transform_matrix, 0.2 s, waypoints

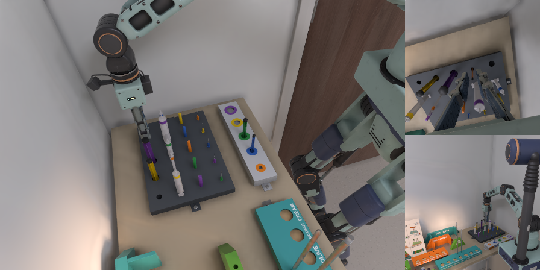R 690 -58 71, 0 0 -100, 18 -98 0, 20. Base. Camera 538 466 608, -1 -67 -75, -99 9 -6
matrix: 0.983 0.185 -0.001 0.690 0.185 -0.983 0.000 -0.058 -0.001 0.000 -1.000 0.071; gripper: 0.020
base: 0.000 0.000 0.000

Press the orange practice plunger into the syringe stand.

matrix: 0.983 0.183 0.000 0.690 0.183 -0.983 0.000 -0.058 0.000 0.000 -1.000 0.069; gripper: 0.016
